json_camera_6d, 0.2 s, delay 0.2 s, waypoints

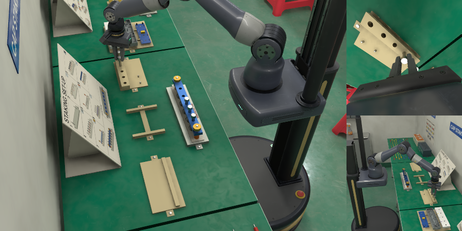R -234 -252 1738, -1 70 71, -96 -20 19, 18. Base. Camera 1925, 0 -71 -71
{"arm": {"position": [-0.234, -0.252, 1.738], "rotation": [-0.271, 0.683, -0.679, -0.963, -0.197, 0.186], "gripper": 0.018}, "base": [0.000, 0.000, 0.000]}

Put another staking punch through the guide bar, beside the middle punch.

{"arm": {"position": [-0.229, -0.279, 1.704], "rotation": [-0.271, 0.683, -0.679, -0.963, -0.197, 0.186], "gripper": 0.000}, "base": [0.000, -0.001, 0.001]}
